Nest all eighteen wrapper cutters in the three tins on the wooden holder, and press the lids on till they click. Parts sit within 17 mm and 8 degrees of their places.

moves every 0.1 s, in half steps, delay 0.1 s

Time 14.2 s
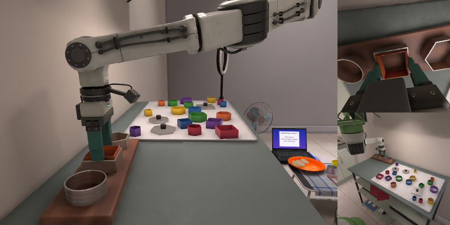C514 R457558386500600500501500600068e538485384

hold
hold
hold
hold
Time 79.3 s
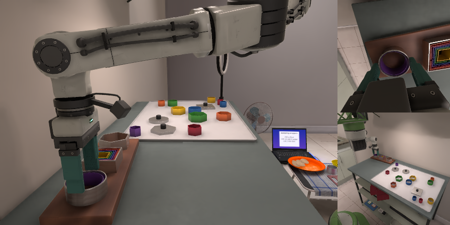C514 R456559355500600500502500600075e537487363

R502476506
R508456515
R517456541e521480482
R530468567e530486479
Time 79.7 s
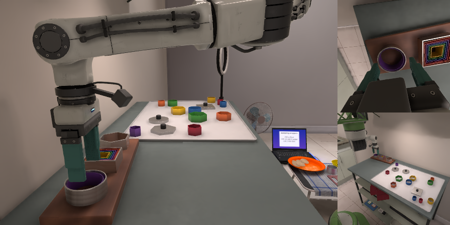C514 R458552360500600500502500600075e540484360

R538484589e532498482
R542496599e525508489
R543500603e520512493
R543502603e511514498
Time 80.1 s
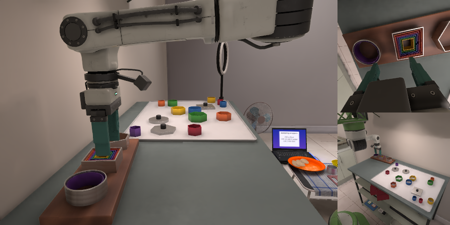C514 R466550380500600500502500600075e546484357

R544502602e504514502
R543500603e498512504
R543500603e492512507
R543500603e488516511
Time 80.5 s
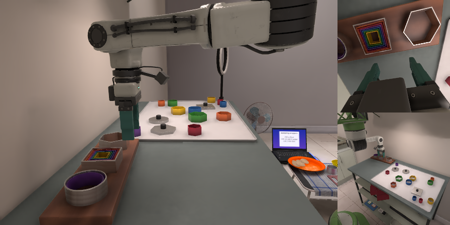C514 R476550401500600500502500600075e546487358

R544500602e481514514
R543500601
R542500602
R542500602
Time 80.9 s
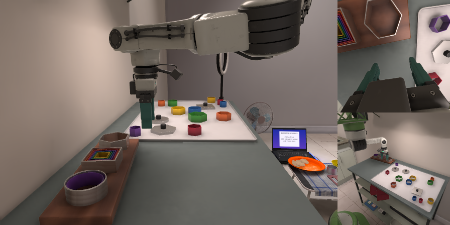C514 R485550423500600500502500600075e540491362

R544500602e457516535
R543500601e452514539
R543500601e449518548
R542500602e445522556
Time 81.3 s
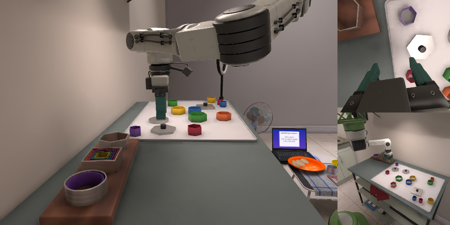C514 R494550445500600500502500600075e530494371

R542498602e444520563
R543500601e443520571
R544500602
R544500602
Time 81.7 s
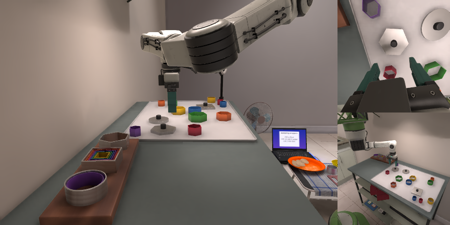C514 R503550466500600500502500600075e518499386

R543500603
R542500602e444496597
R543500601e443478598
R543498601e454488605
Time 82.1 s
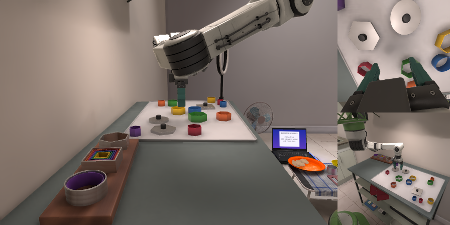C514 R512550488500600500502500600075e507499406

R542498602e468504608
R542500602e479510612
R543504601e487510613
R542510596e496510610
